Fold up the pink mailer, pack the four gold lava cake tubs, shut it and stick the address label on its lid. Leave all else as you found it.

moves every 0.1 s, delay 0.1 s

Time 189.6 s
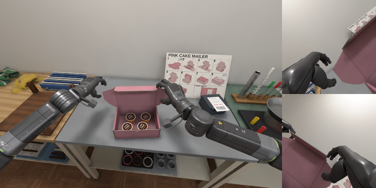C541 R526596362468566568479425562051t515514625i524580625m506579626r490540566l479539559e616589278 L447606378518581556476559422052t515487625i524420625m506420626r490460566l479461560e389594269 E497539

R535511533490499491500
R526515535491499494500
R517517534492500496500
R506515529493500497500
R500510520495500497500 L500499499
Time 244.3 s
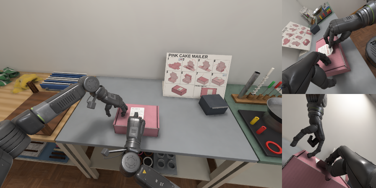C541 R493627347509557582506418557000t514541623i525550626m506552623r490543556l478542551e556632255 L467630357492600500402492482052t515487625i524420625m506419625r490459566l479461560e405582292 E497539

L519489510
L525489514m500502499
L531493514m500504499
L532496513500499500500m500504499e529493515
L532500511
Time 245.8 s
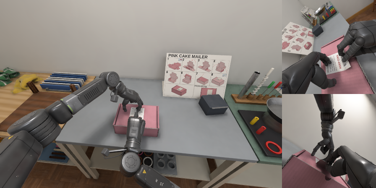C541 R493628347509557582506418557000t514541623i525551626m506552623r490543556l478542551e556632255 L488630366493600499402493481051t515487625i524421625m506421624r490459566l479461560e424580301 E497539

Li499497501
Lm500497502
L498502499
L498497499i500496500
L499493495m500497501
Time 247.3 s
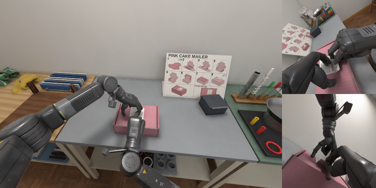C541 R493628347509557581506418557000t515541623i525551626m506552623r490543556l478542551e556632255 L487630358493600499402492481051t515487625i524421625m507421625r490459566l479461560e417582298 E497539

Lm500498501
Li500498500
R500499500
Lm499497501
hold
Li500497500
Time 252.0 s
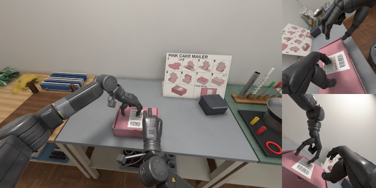C541 R510614336501564576500424564051t515514625i524580626m506580625r490541565l478539559e572632248 L487628356492600498402492481055t515487625i524420625m506414627r490459566l479461560e416582298 E497539

R555476502491490500500e567472510 L498497482m500505498
R553476502491490500500e569463509 L498499482
R553476502491490500500e573451505 L498499481
R542481501493492500500e559454501 L497501481m500501500
R521490499e531473499 L497502481
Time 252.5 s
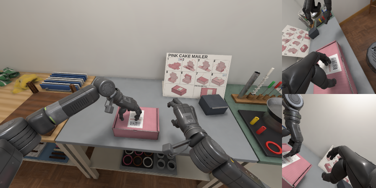C541 R537603338489575565487434574052t515513624i524580626m506580625r490541565l478539559e606616252 L486627348492600498402491481053t515487625i524420625m506419625r490459566l479461560e410583295 E497539

R504498499 L497503485
L498505491
R499500500 L499507497
L500508500
L500505500
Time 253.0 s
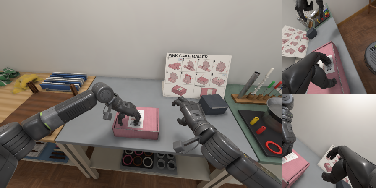C541 R540602338488576563486435575052t515513624i524580626m506580625r490541565l478539559e614609252 L485630343492600498402492481052t515487625i524420625m506420625r490459566l479461560e407584292 E497539

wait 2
Lm500498501
hold
Li499499500m500497501
L499504500
hold
Lm501496501
R499499500
R498499499
Lm501495502
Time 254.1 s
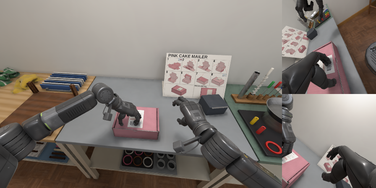C541 R540602338488576563486435575052t515513624i524580626m506580625r490541565l478539559e614609253 L485630343493600499402493481052t515487625i523420625m506421625r490459566l479461560e407585292 E497539

Li500499501
hold
Lm500494502
R500499500t500498500i500502500m500503500 L498503499t500502499i500496500m500491501
R503498500t500492500i500508500m500508500 L496493499t500508500i500489500m500484501
R506496500t500487500i500513500m500514500 L492482500t500513500i500481499m500476500
R507495499t500483500i500516500m500517500 L482472501t500517500i500482499m500476498
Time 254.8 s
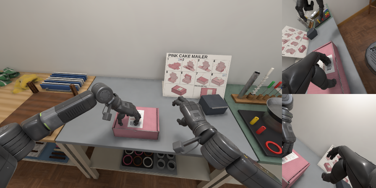C541 R540602338488576563486435575057t515511624i524583626m506583625r490541565l478539559e614609252 L485630343492600499402492481059t515489624i523416626m507415626r490459566l479461560e406585292 E497539

R507495498t500486500m500514500 L471469500t500514500m500490499
R507495498i500508500 L459470499i500496500m500500499
R506495499 L453470500m500504501
R506496499 L450471500m500503500
R507496499 L450470501i500501500e474481484
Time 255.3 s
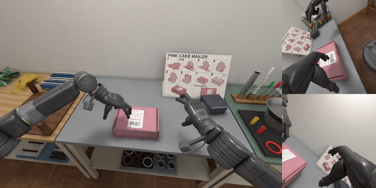C541 R544600337488576563486435575093t515493624i524601626m506601625r490541565l478539559e618606251 L469615343492600499402492481095t515508624i524398625m507398625r490459566l479461560e396578288 E497539

R508496499 L450469501
R507496499 L454472500
L469482500
R501498500 L487493500
R500499500 L499499500
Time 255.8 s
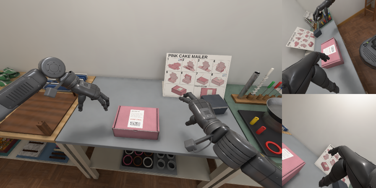C541 R547598337488576563486435575093t515493624i524601626m506601625r490541565l478539559e621602249 L447602343492600499402492481094t515508624i523399625m507399625r490459566l479461560e386571280 E497539

hold
hold
hold
hold
hold
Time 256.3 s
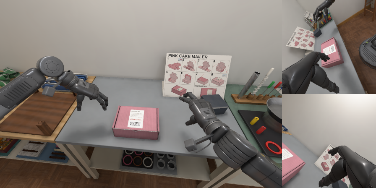C541 R547598337488576563486435575093t515493624i524601626m506601625r490541565l478539559e621602249 L447602343492600498402492481094t515508624i523399625m507399625r490459566l479461560e386570280 E497539

hold
hold
hold
hold
hold
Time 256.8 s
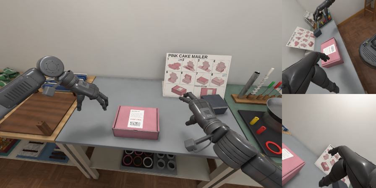C541 R547598337488576563486435575093t515493624i524601626m506601625r490541565l478539559e621602249 L447602343492600498402492481094t515508624i523399625m507399625r490459566l479461560e386570280 E497539

done
